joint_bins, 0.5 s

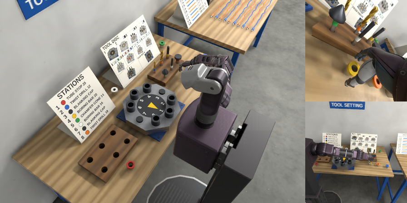R joints 30 74 -71 47 142 -20 -48, 387 -616 821, 0 0 -100, 96 -29 0, 68, tips 12 -1 104, 20 80 105, 5 80 105, -8 34 55, -18 33 50. Torso joints 734. Base. Camera -47 472 1997, 33 -52 -79, -84 -54 1

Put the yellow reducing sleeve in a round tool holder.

128 128 128 128 128 128 128 91 128 144 128 128 111 129 128 110 128 128 128 128 128 128 128 128 128 128 128
